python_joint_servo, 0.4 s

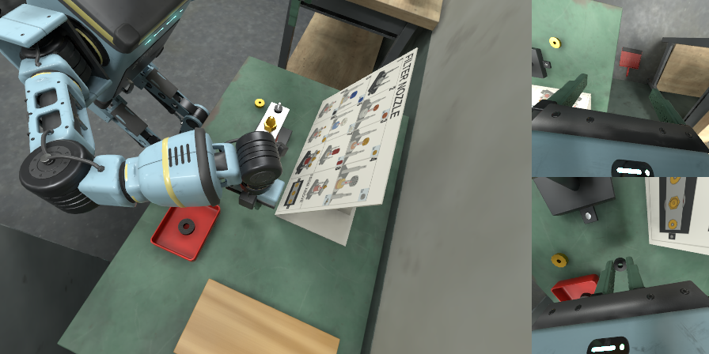R joints 137 44 -93 81 -83 96 -56, 606 -302 55, 0 0 -100, 100 5 0, 21. L joints 159 43 -95 100 -63 103 -122, 487 221 197, 0 0 -100, 0 100 0, 110. Torso joints 264. Base. Camera 674 -513 650, -10 43 -90, 90 43 10
right.servo_j([2.384, 0.769, -1.618, 1.411, -1.449, 1.672, -0.971])
right.gripper.move(0.021)
left.servo_j([2.770, 0.757, -1.655, 1.738, -1.102, 1.804, -2.121])
left.gripper.move(0.110)
torso.move(0.264)
base.move(0.000, 0.000, 0.000)

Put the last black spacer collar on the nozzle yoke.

right.servo_j([2.523, 0.661, -1.594, 1.438, -1.335, 1.777, -0.818])
right.gripper.move(0.013)
left.servo_j([2.771, 0.756, -1.655, 1.738, -1.101, 1.804, -2.120])
